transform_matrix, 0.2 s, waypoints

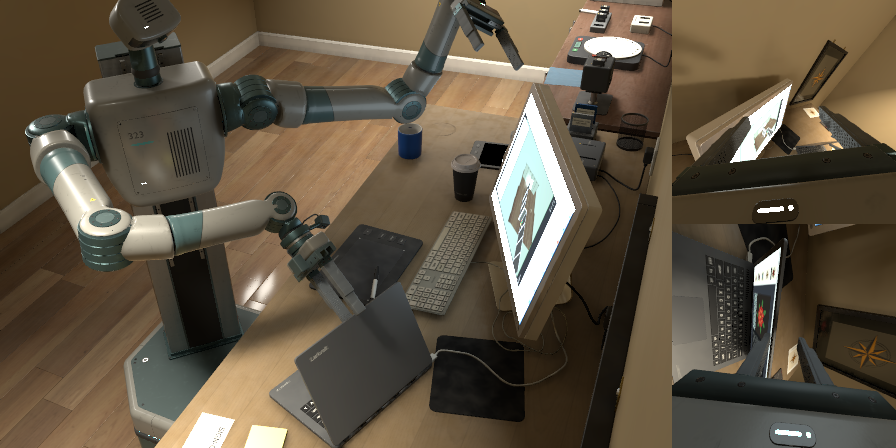R 669 271 214, 73 34 -59, 53 25 81, 50. L 331 770 544, 94 -11 -34, 10 -84 53, 128. Camera 1663 -55 1199, -77 24 -59, 33 94 -6
right matrix: -0.421 0.534 0.733 0.669 0.907 0.249 0.339 0.271 -0.001 0.808 -0.589 0.214; gripper: 0.050
left matrix: 0.340 0.097 0.935 0.331 0.533 -0.839 -0.106 0.770 0.775 0.535 -0.337 0.544; gripper: 0.128

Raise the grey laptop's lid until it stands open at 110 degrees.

right matrix: -0.421 0.493 0.762 0.716 0.907 0.234 0.350 0.292 -0.005 0.838 -0.545 0.231
left matrix: 0.340 0.097 0.935 0.331 0.533 -0.839 -0.107 0.770 0.775 0.535 -0.337 0.543
